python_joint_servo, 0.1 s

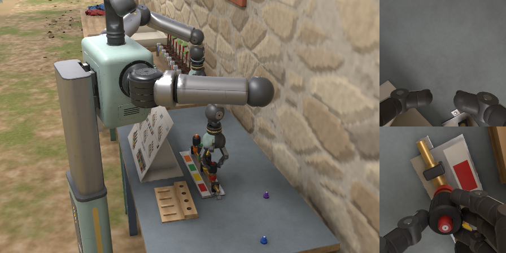R joints 91 34 -114 125 -71 -12 31, 376 -147 115, 0 -1 -100, -85 53 0, 31, tips 0 -22 145, 23 17 146, 0 26 147, -23 18 145. L joints 111 47 -128 93 -67 13 -97, 559 345 198, 1 0 -100, 63 -77 1, 20, tips 0 20 129, 23 -102 129, 0 -18 130, -23 -102 129. Torso joints 857. Base. Camera -346 -1374 1006, 40 80 -45, 89 -45 0
right.servo_j([1.590, 0.597, -1.988, 2.186, -1.235, -0.217, 0.536])
right.gripper.move(0.031)
right.move_thumb(0.000, -0.022, 0.145)
right.move_index(0.023, 0.017, 0.146)
right.move_middle(0.000, 0.026, 0.147)
right.move_ring(-0.023, 0.018, 0.145)
left.servo_j([1.942, 0.819, -2.228, 1.620, -1.169, 0.226, -1.688])
left.gripper.move(0.020)
left.move_thumb(0.000, 0.020, 0.129)
left.move_index(0.023, -0.102, 0.129)
left.move_middle(0.000, -0.018, 0.130)
left.move_ring(-0.023, -0.102, 0.129)
torso.move(0.857)
base.move(0.000, 0.000, 0.000)

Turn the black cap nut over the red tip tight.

right.servo_j([1.584, 0.605, -1.965, 2.193, -1.255, -0.211, 1.011])
right.gripper.move(0.016)
right.move_thumb(0.000, -0.017, 0.143)
right.move_index(0.023, 0.017, 0.145)
right.move_middle(0.000, 0.018, 0.145)
right.move_ring(-0.023, 0.017, 0.145)
left.servo_j([1.950, 0.820, -2.227, 1.622, -1.175, 0.231, -1.689])
left.move_index(0.023, -0.103, 0.129)
torso.move(0.853)
